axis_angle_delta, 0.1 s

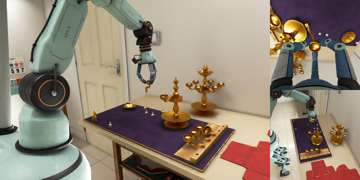R 472 -64 225, 3 -8 -100, 57 82 -5, 31, tips 0 -24 146, 19 11 145, -21 12 146. Base. Camera -299 -571 418, 76 60 -25, 60 -79 -6

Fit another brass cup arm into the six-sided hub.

position: 2.6 -4.2 3.2; rotation: -0.22 -0.18 -0.96 7.8; gripper: 1.7; thumb: 0.0 1.3 -0.5; index: -1.4 -1.0 -0.8; middle: 1.6 -1.0 -0.7
base: 0.0 0.0 0.0
